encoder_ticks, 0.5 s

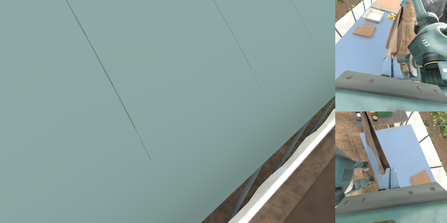R joints 125 53 -59 122 124 -92 1, 287 -124 536, 38 44 -81, 93 -18 33, 2. L joints 110 83 -64 111 152 -89 -36, 295 243 530, 4 -82 -57, -100 -3 -2, 3. Torso joints 442. Base. Camera 1344 -1074 1065, -57 49 -66, 64 77 2
3465,2653,1380,3439,3456,996,2061,2,3301,2987,1322,3307,3780,1039,1633,3,442,0,0,2048

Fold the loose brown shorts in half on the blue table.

3422,2646,1397,3467,3495,1080,2098,0,3260,3089,1310,3344,3799,1017,1549,0,441,0,0,2048
